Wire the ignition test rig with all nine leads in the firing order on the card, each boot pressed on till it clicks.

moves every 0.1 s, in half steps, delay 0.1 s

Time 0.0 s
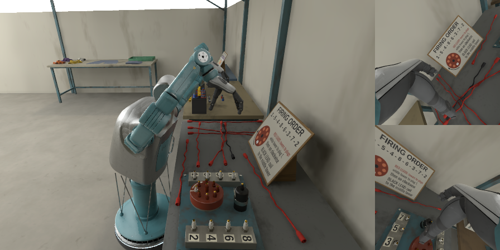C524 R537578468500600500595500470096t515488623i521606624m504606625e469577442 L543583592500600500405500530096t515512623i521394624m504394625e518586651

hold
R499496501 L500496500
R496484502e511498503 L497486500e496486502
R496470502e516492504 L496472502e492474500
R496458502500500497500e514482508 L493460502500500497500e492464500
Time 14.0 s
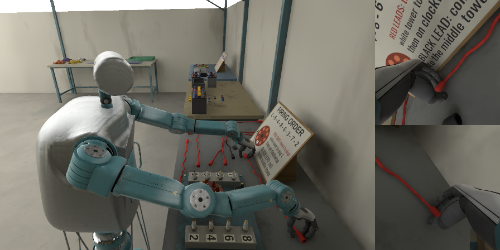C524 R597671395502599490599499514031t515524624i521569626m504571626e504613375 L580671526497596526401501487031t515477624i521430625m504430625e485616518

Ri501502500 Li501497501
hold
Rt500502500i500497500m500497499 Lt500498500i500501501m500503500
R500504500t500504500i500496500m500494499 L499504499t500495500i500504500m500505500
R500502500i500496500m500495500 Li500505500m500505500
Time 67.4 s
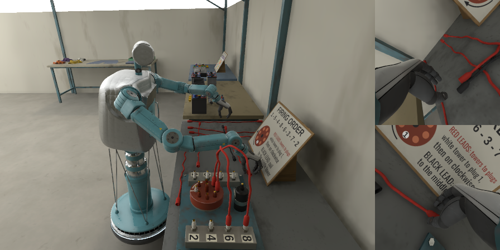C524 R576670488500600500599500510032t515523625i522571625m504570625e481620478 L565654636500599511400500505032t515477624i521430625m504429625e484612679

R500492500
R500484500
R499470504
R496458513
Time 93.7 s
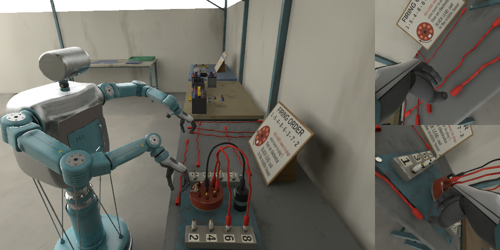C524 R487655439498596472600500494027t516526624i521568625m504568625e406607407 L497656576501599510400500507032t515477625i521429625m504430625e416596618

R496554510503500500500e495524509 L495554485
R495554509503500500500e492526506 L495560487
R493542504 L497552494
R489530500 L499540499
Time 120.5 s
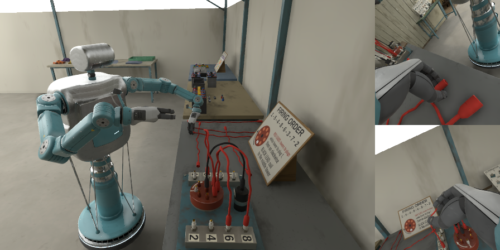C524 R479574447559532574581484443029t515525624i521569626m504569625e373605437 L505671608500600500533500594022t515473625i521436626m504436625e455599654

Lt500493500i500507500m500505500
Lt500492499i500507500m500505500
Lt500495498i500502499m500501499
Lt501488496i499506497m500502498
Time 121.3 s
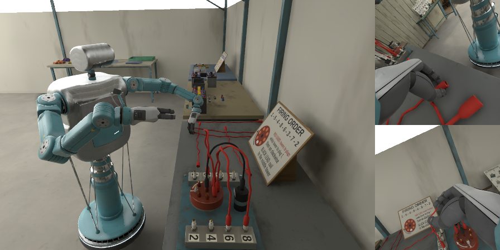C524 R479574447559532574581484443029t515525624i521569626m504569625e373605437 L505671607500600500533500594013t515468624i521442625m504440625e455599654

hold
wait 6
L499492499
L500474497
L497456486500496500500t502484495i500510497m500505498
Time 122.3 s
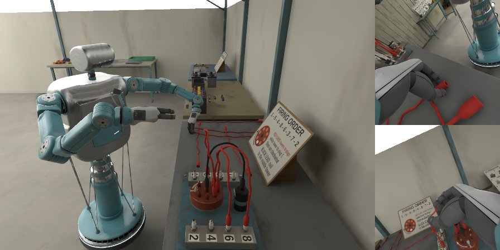C524 R479574447559532574581484443029t515525624i521569626m504569625e373605437 L504670607500600500533500594012t515468624i521442625m504440625e455598654

L493448466500488500500
L489452442500480500500
L482460423500474500500t501484495
L479472409500468500500t501483495m501506498
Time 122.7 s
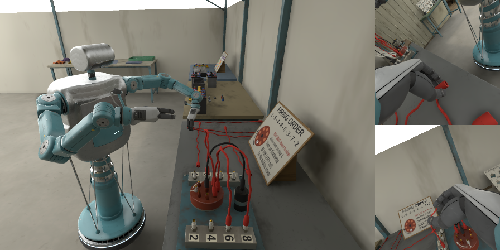C524 R479574447559532574581484443029t515525624i521569626m504569625e373605437 L503660599500600501523500597013t515469624i522442626m504440625e455589656

L478486402500466500500t502481494i498512495
L479496397497468500500t502479493i498514495m500507497
L479500397497468500500t502478492i499514494m500508496
L477500396497468500500e515560473
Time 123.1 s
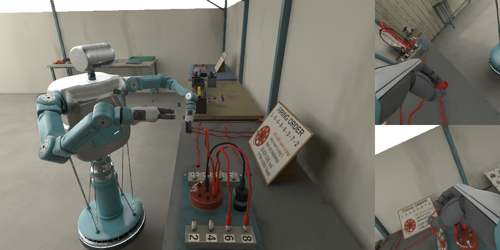C524 R479574447559532574581484443029t515525624i521569626m504569625e373605437 L498658578500600501500499600013t515468624i521442626m504440625e456597654

L476498397499468499500
L476498397500468500500
L477498399500470500500
L479498397499470499500
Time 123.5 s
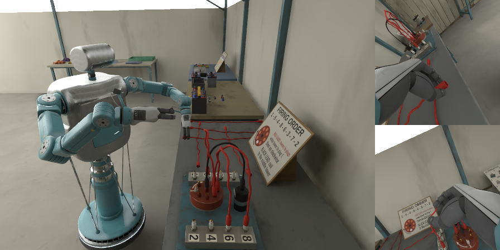C524 R479574447559532574581484443029t515525624i521569626m504569625e373605437 L493658556499600501477499597012t515468624i522442625m504440625e460611643

L479498397499472499500
L477500399499472499500
L477500399500474500500
L477498399500476500500
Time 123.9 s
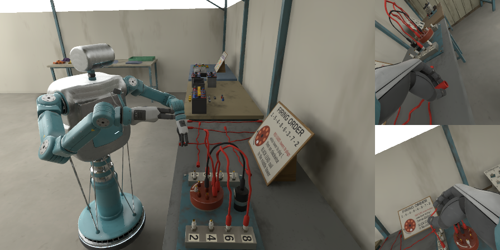C524 R479574447559532574581484443029t515525624i521569626m504569625e373605437 L488657535500600500458500591012t515468624i522442625m504440625e464625623

L477498399499476499500
L478508402499478499500
L478520404500480500500
L479534414500482500500
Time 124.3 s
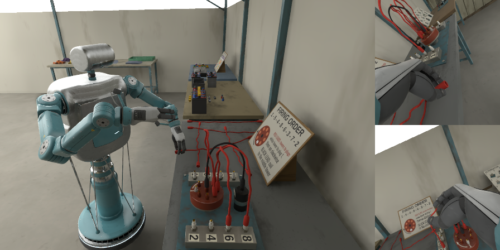C524 R479574447559532574581484443029t515525624i521569626m504569625e373605437 L484658514499600500443500582012t515468624i522442625m504440625e464632601

L484544430500486497500
L490548455499490499500
L495548479
L498540496
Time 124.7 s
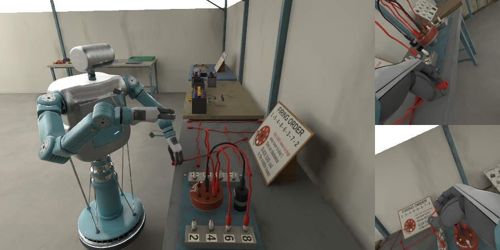C524 R479574446559532574581484443029t515525624i521569626m504569625e373605437 L481667501500600500436500576012t515468624i522442625m504440625e460636591

Lt502484496i498510497m500506498
hold
hold
hold
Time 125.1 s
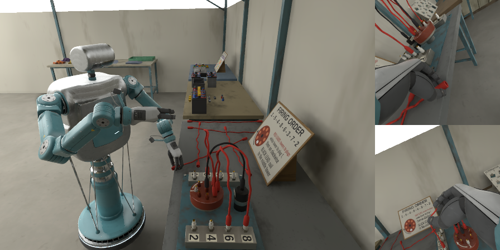C524 R479574447559532574581484443029t515525624i521569626m504569625e373605437 L481671500500600500436500577013t515469625i521442626m504440625e459637591

Lt501492498i500505498m500503499
Lt500500499i501500500m501500500
L499500499t500501500i500499500m500499500
Lt500501500i500498500m500498500
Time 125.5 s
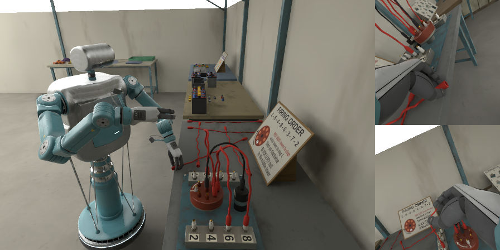C524 R479574447559532574581484443029t515525624i521569626m504569625e373606437 L481671501500600500436500577015t515470625i521441626m505439626e459637591

Lt500501500i500498500m500498500
Lt500502500i500497500m500497500
Lt500507500i500491500m500492500
Lt500505500m500494500
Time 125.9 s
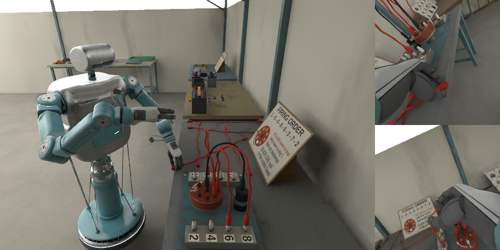C524 R479574447559532574581484443029t515525624i521569626m504569625e373606437 L481671500500600500436500577020t515472625i521438626m504436626e459637591

hold
Lt500500499
hold
hold
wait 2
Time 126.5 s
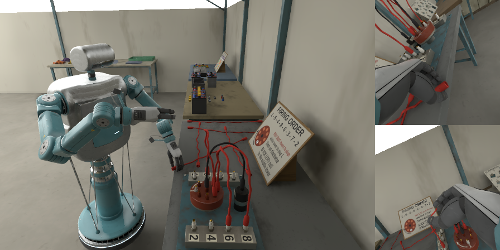C524 R479574447559532574581484443029t515525624i521569626m504569625e373606437 L481671500500600500436500577030t515476624i521430626m504431626e459637591

L500496500
L500490500
L500476500
L501460501
L500444500
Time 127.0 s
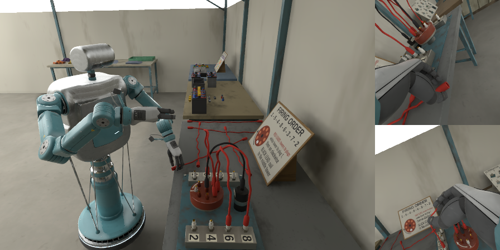C524 R479574447559532574581484443029t515525624i521569626m504569625e373606437 L481667500500600499436500577030t515476624i521430626m504431626e460636590

L500430500
L499430499
L500444500
L500466500
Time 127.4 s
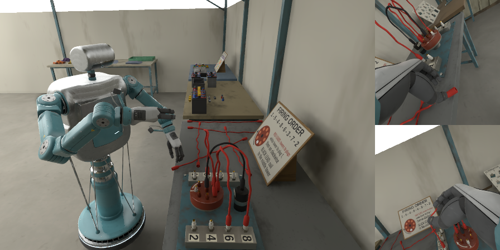C524 R479574447559532574581484443029t515525624i521569626m504569625e373605437 L481654500500600499436501577030t515476624i521430626m504431626e463632587

hold
hold
hold
hold
B498505497
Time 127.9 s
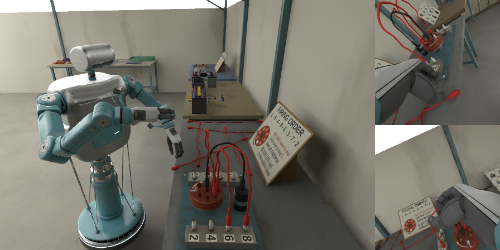C524 R479574447559532574581484443029t515525624i521569626m504569625e373606437 L481651501500600500436500577030t515476624i521430626m504431626e464631587

B495515492
B491527485
L502498504500500500500 B488538480
B485546475
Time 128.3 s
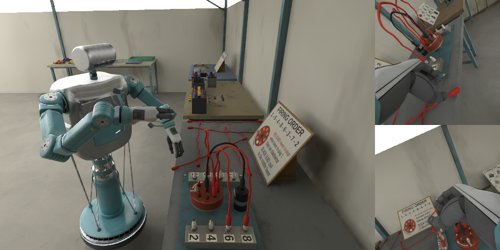C524 R478574451561532572579484440029t515525624i521569626m504569625e371606447 L481651505500600500438500579030t515476624i521430626m504431626e468631593

B483553472
B481558469
B481561467
B481562466
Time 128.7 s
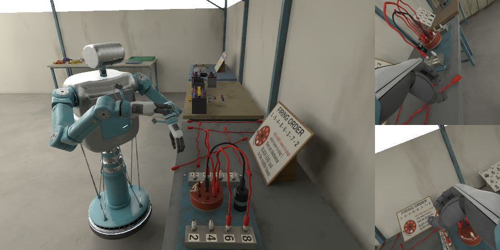C524 R476574464567532567573484434029t515525624i521569626m504569625e369606470 L483651518500600500445500584030t515476624i521430626m504431626e479631607

B481561467
B482558469
B483552471
B485545475
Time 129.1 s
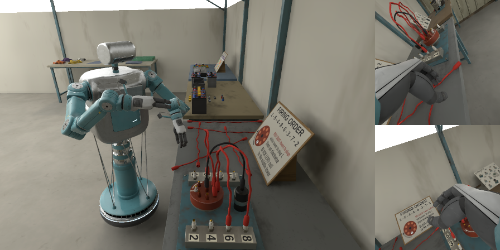C524 R475574479574532560566484427029t515525624i521569626m504569625e369606495 L488650531500600500454500589030t515476624i521430626m504431626e491631620

B488536480
B491526486
B495516492
hold
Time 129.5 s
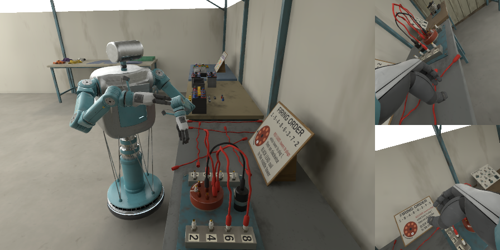C524 R475574487577532555562484423029t515525624i521569626m504569625e370606506 L490651539500600500459500591030t515476624i521430626m504431626e498631626

hold
hold
L500500500
hold
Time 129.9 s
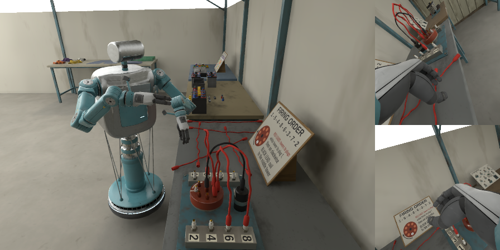C524 R474574487577532555562484423029t515525624i521569626m504569625e369606506 L490651539500600500459500591030t515476624i521430626m504431626e498631626

hold
hold
R502506504495502509500t500498500i500502500m500502500 L515494517499498504500t500501500m500499499
R503512511489506517500 L532488533496496507500
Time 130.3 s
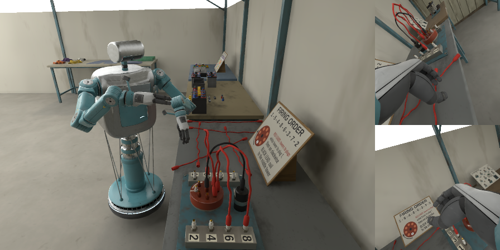C524 R475575487576534555562484423029t515525624i521569626m504569625e369605506 L491650540499600500458500591031t515476624i521430626m504431625e498631627

R505520515485508524500t500499500 L545482545495494509500m500499500
R506530517482508527500 L548476548496494510500
R505540515482508530500 L549470550495494511500
R506544517481508532500 L551466551495494511500
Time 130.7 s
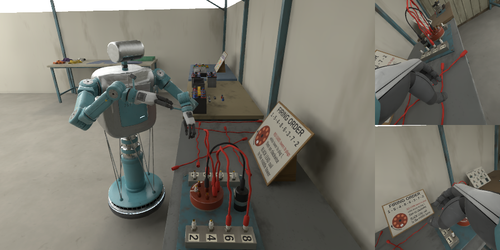C524 R476581490571554545560487421032t515523624i521570626m504571626e369601505 L501645550492600495455500589032t515477624i521430626m504429625e503630638

R506548517481508532500 L551464551495494511500
R506550517481506532500 L548462548495494511500
R505556515481506532500 L547460547495494511500
R507558515481506532500 L545456545493494513500
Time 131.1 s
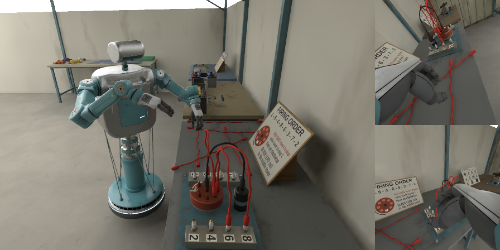C524 R476593493558575533559489420032t515523624i521571626m504571626e372598505 L511637560484598490451500587032t515477624i521430626m504429625e507626649

R507562515483506533500 L544454544493492513500
R507564515483506533500 L542454543495492511500
R506566514483508533500 L539452540495494511500
R507568515483506533500 L538450539493494510500
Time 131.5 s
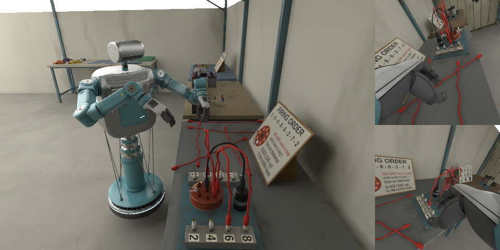C524 R477607496540590520557493418032t515523624i521571626m504571626e377597507 L519627569476596485446500584032t515477624i521430626m504429625e510622656

R507572513483506533500e533494512 L535450536493494510500
R509574511483506533500 L533448534493492510500
R509576511483504533500 L532446530492492512500
R507578513483504533500 L530446529492494512500
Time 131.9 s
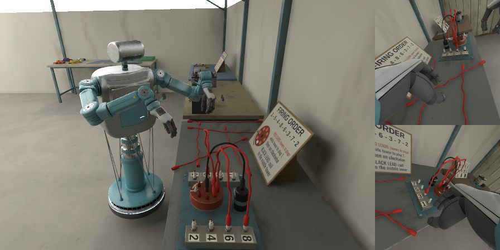C524 R478623498517598506555496417032t515523624i521571626m504571626e385597510 L526616576470593478442500581032t515477624i521430626m504429625e512617661

R506582511483504533500 L526444528493494510500
R507582510484504532500 L522444523493494510500
R506582508485504533500 L518444519493494510500
R506580506485504530500 L515446514493494510500
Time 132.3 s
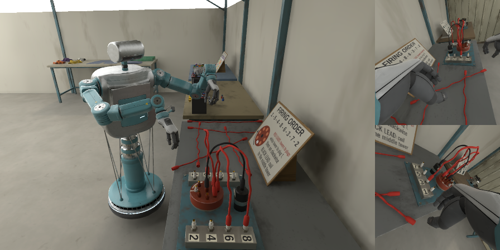C524 R478640499493600495553499415032t515523624i521571626m504571626e395600517 L531604580464589472439500579032t515477624i521430626m504429625e515612662

R504576504489502520500e533516532 L510446510
R503568503495500511500e520518522 L504452504497498503500
R500542500497500506500 L500470500
hold
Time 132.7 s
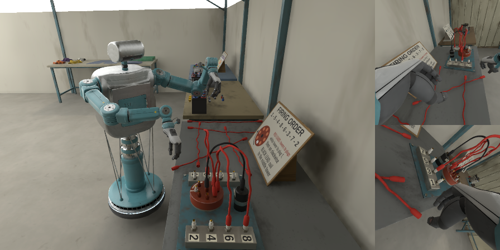C524 R478654500482598489552500415032t515523624i521571626m504571626e400603522 L532595582462587469437500578032t515477624i521430626m504429625e517608659

hold
hold
R500500500
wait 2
L499502499
hold
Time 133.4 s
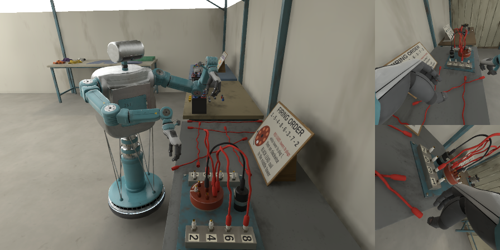C524 R478654500482598489552500415032t515523624i521571626m504571626e400604522 L532594582462587469437500578032t515477624i521430626m504429625e517608659

hold
hold
R504510504499498501500
R510522507497496503500
R516538512496494504500
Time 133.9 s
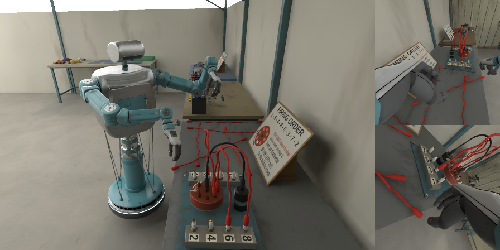C524 R479655500482598489553500415032t515523624i521571626m504571626e402604523 L532595581462587469437500578032t515477624i521430626m504429625e517608659

R517548514497494506500
R514552511499494504500
R509548505497496503500
R503540503
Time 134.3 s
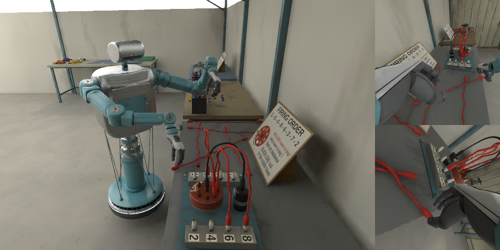C524 R482665502479597486556501417032t515523624i521571626m504571626e406608529 L532595581462587469437500578032t515477624i521430626m504429625e517608659

R500532500
R500522500
R500514500
hold
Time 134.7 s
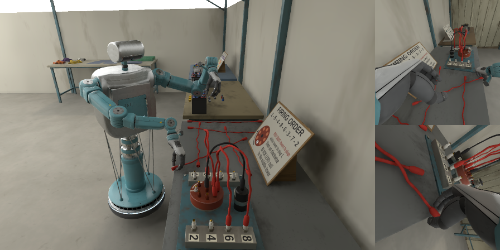C524 R482671502478596485557500418032t515523624i521570625m504571626e406611531 L532595581462587469437500578032t515477624i521430626m504429625e517608659

hold
hold
Rt500506500i501495500m500494500
hold
Rt500505500i500495500m500494500
